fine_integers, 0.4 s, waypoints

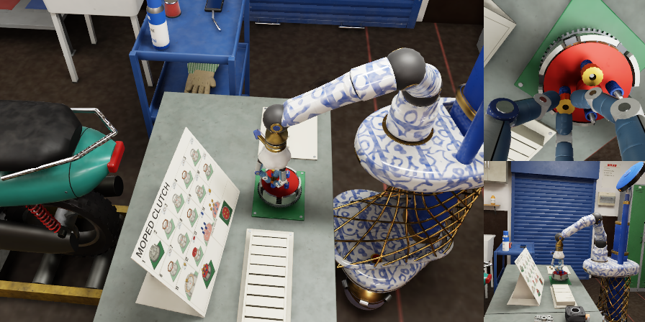R 523 126 104, 0 0 -100, -99 12 0, 13, tips 0 -14 146, 14 8 145, -13 7 146. Base. Camera 735 972 1212, -9 -64 -76, -99 15 -1
52316,12552,10438,20863,-23478,17,1336,0,-1386,14600,1366,792,14543,-1260,697,14555,0,0,0

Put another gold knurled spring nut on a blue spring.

52136,12174,10301,21892,-22451,-84,16,0,-1292,14552,1261,694,14492,-1068,693,14507,16,10,4
